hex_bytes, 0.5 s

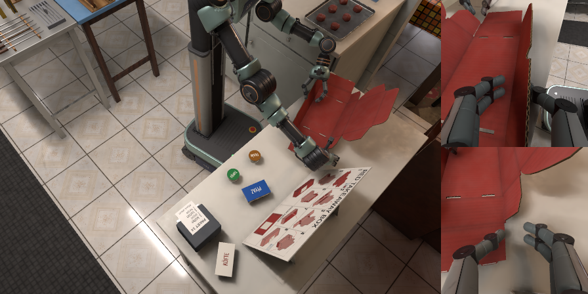R 448 1154 617, 45 76 46, 80 -12 -59, 30, tips 0 -24 145, 12 23 146, -12 23 146. L 439 1162 920, -21 69 -69, -90 15 42, 32, tips 0 25 145, 12 -24 146, -12 -24 147. Base. Camera 2024, 1 87 49, 100 -1 0

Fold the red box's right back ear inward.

803815817800800800C2A800800800800800800800800800800800800800800800B5C800800800800800800800800800800800800
